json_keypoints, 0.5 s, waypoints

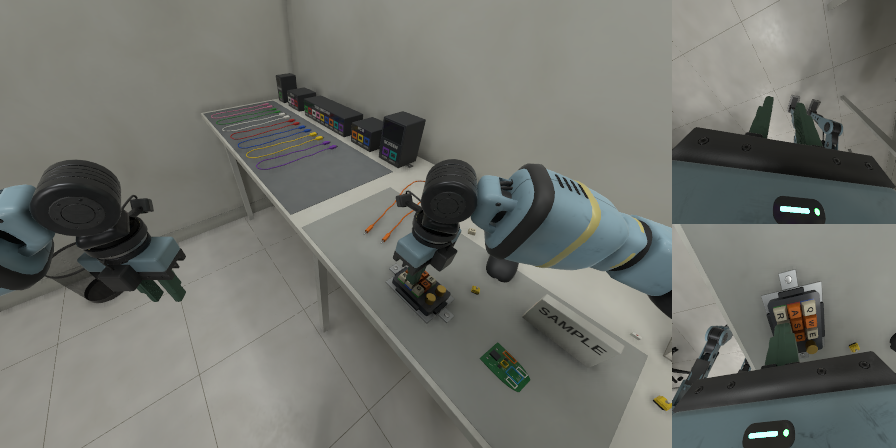R 494 -156 53, 0 2 -100, 58 -82 -1, 0. L 440 298 80, -1 0 -100, 0 -100 0, 30. Base. Head 0 43. Camera 215 0 457, 73 0 -68, 0 -100 0
{"right": {"points": [493.6, -158.7, 172.8, 488.3, -148.3, 53.0, 499.9, -164.6, 52.7]}, "left": {"points": [441.6, 298.4, 200.2, 440.3, 272.9, 80.3, 440.3, 322.9, 80.1]}, "base": [0.0, 0.0, 0.000], "head": [-0.001, 0.751]}

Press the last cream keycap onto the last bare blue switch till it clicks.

{"right": {"points": [493.1, -158.4, 158.2, 487.8, -148.0, 38.3, 499.7, -164.7, 38.1]}, "base": [0.1, 0.0, 0.000], "head": [-0.001, 0.750]}
